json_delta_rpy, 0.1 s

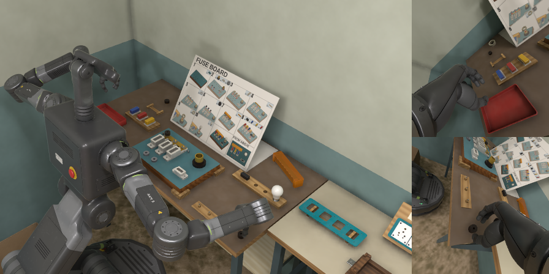R 292 -521 51, 0 0 -100, 49 87 0, 35, tips 15 21 124, 24 72 125, 6 72 125, -10 40 66, -22 39 60. L 361 405 174, 0 0 -100, -100 0 0, 32, tips 15 -23 124, 24 -70 125, 7 -70 125, -10 -40 66, -21 -39 59. Base. Camera -507 -1193 1272, 53 58 -62, 74 -67 1

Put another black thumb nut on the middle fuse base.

{"right": {"position": {"x": 0.5, "y": 0.5, "z": -4.3}, "grip": 0.36}, "left": {"grip": 0.34}}
